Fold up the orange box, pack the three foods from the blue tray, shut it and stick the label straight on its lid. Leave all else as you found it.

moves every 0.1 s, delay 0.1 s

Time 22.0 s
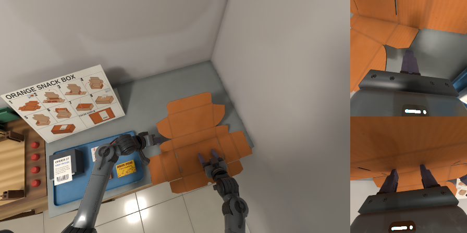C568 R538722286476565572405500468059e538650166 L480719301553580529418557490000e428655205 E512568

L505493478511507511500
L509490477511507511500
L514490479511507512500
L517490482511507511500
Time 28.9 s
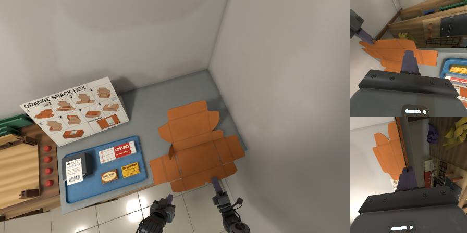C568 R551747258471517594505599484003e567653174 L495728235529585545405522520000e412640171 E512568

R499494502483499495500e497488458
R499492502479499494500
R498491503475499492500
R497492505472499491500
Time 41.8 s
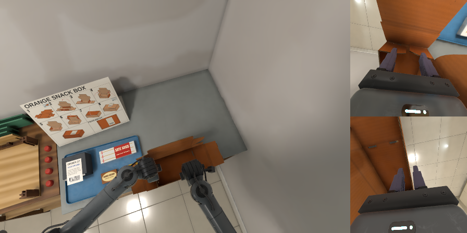C568 R516726259502600496533496406025e559655183 L472732263500600500467500594060e412652202 E512568

Re501501506
Re501501508
Re501501512
R501500500500501501475e501502515
R504500505502509504500e496499492
R508500511505519508500e506500506
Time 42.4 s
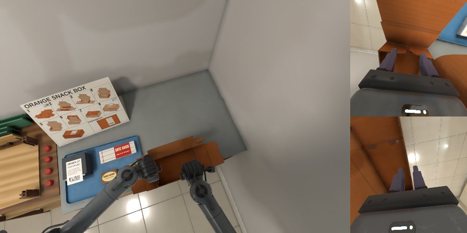C568 R516726259502600496533495406025e558656183 L472732263500600500467500594060e412652203 E512568

R510500513507524509500e512500504
R513500514508529512500e511499495
R513500513507528512500
R509500513507525510500
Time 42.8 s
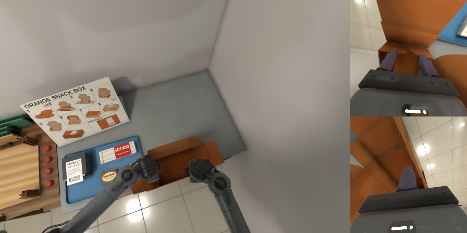C568 R520726265490599507501507400000e562655182 L472732263500600500467500594060e412652202 E512568

R510500515507524510500
R512500517507524510500
R515500526505521512500
R519501537503516514500
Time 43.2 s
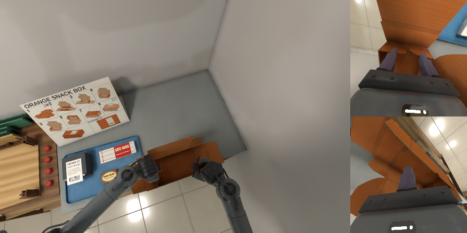C568 R524726272480595523462514409000e561654176 L472732263500600500467500594060e412652202 E512568

R522501545501509516500
R523502548498502517500
R521503550497499517500
R519503549498498517500
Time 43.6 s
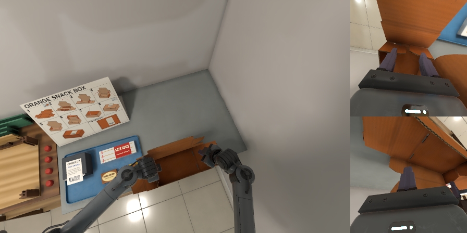C568 R533727291462588528446503416000e550656193 L472732263500600500467500594060e412652202 E512568

R509509539498499513500
R498518528499499508500
R490525512499499503500
R490524501499501500500
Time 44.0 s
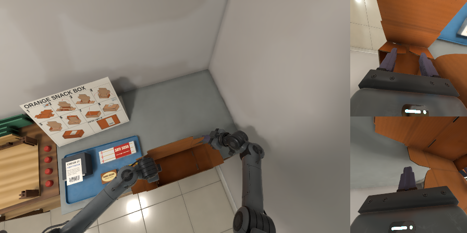C568 R536731309444579525449490415000e558651221 L473732263500600500467500594061e412652202 E512568

R496518490497508496500
R504509483494517491500
R507504480492521488500
R505502482491523488500
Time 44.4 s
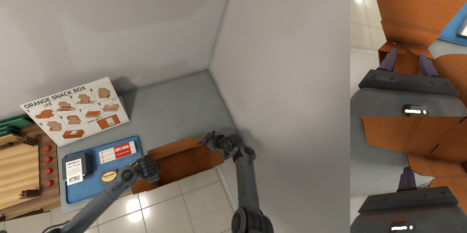C568 R535738306452583527438489423000e555653216 L473732263500600500467500594060e412652202 E512568

R502502483491523488500
R500502481492523488500
R496502479493522490500
R492501477494520491500
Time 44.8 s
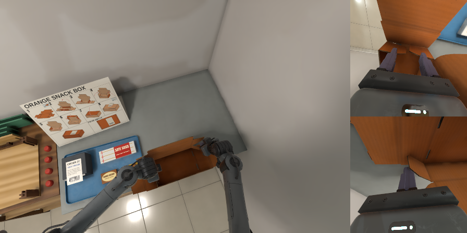C568 R536739299478593528414495450000e549656200 L473732263500600500467500594060e412652202 E512568

R486501478497513494500
R480501478502505499500
R476501482505501501500
R473501487506499502500
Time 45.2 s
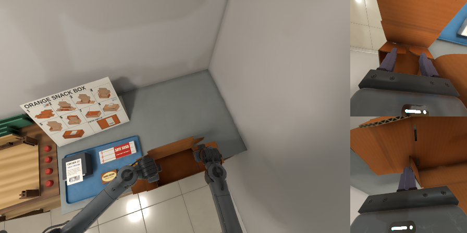C568 R530739290491595529405500468000e548656190 L473732263500600500467500594060e412652202 E512568

R471500496509499503500
R471500503510500504500
R476500508507500503500
R484500510504500501500
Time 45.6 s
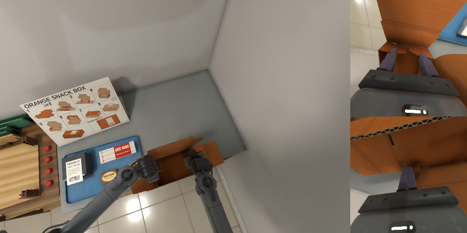C568 R518739288486591540405500468000e546655184 L473732263500600500467500594060e412652202 E512568

R493500507
R498500502
hold
hold
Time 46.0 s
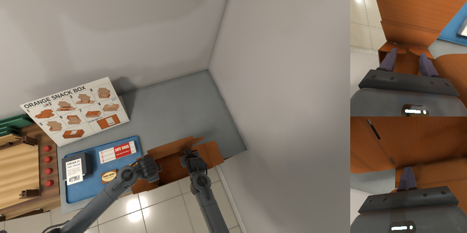C568 R513739290486589543405500468000e544655186 L473732263500600500467500594061e412652202 E512568

R511480487499500500500e503499480
R523463472497500499500e509496461
R537471463496500499500
R545484464497500499500
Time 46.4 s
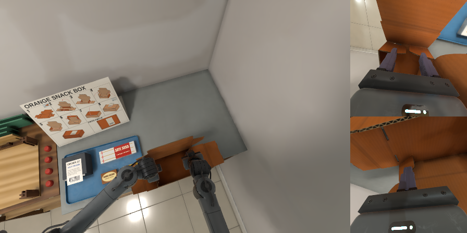C568 R518731284486590541405500468000e546654178 L473732263500600500467500594060e412652202 E512568

R550492464497500499500
R550496465497500499500
R543505471497500499500
R533515477
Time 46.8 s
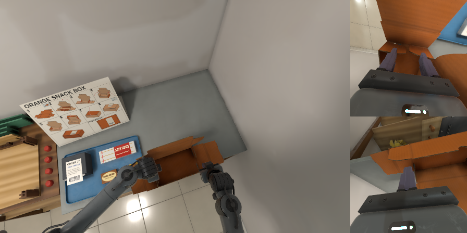C568 R538726269487592537405500468000e551650162 L473732263500600500467500594060e412652202 E512568

R518525487
R506530497499500499500
R498522511498499499500
R494511521497497498500
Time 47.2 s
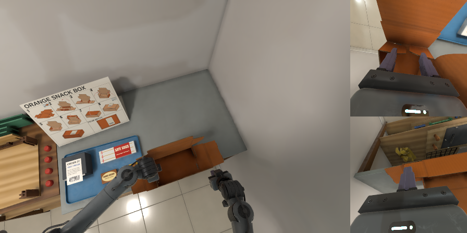C568 R547736263488593535405500468000e552650160 L473732263500600500467500594060e412652202 E512568

R489504524497489494500
R485501523497480491500
R481501518497476491500
R477500513497474491500
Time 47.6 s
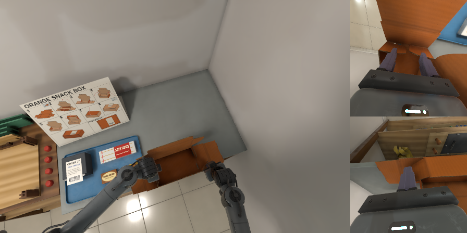C568 R543739273490595529413506452000e557654173 L473732263500600500467500594060e412652202 E512568

R474500505495474491500
R474500500493475492500
R475500494492475493500
R478500488491475493500
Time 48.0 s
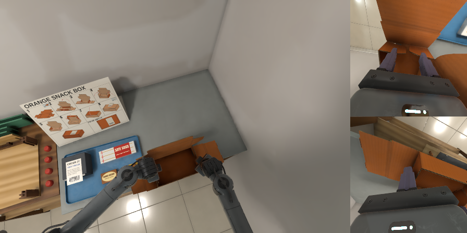C568 R532739276494598519439511421000e563655185 L473732263500600500467500594060e412652202 E512568

R481500482491474494500
R484501478492475496500
R491501480493480497500
R496500486495485498500
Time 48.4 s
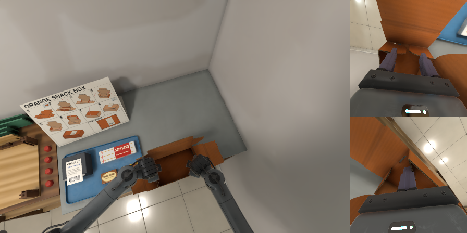C568 R523739269499600505475504403000e564656191 L473732263500600500467500594060e412652202 E512568

R498500493498492500500
R500498498500499500500
R502486505502508501500
R505473512504516502540
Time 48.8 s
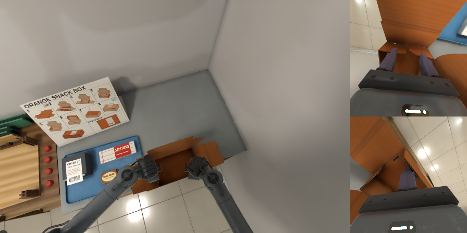C568 R522738266500600501489501401000e564656191 L473732263500600500468500595061e412652202 E512568

R507471515504517502540
R507476515503513502540
R506486513502499501540
R506497510499485499540
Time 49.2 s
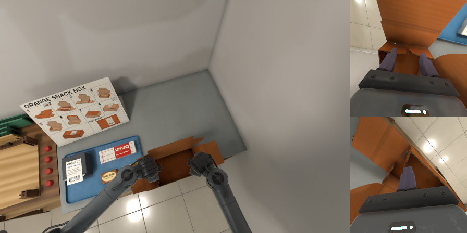C568 R524727272498600507467505406000e561656187 L473732263500600500468500595060e412652202 E512568

R505502510498478498540
R504502510498477498532
R505503509498478498500
R504502509498478499500
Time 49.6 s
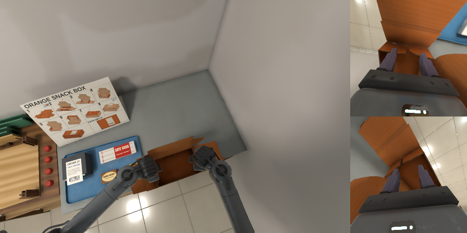C568 R526726277498600504496504400057e560656193 L473732263500600500468500595060e412652202 E512568

R504502510498478499500
R504502509498480498500
R503501505498487498500
hold
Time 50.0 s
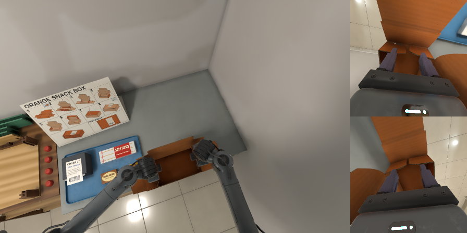C568 R528727281500600501529501404060e559655201 L473732263500600500468500595060e412652202 E512568

hold
hold
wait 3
R500501499
hold
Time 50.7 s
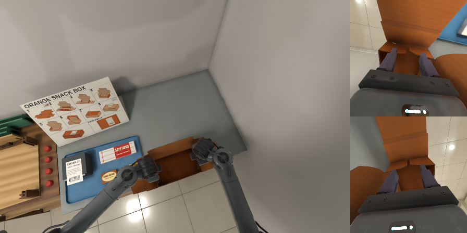C568 R528727282500600500532500405060e559655202 L473732263500600500468500595060e412652202 E512568

hold
hold
R500506499
R500511499500500500503
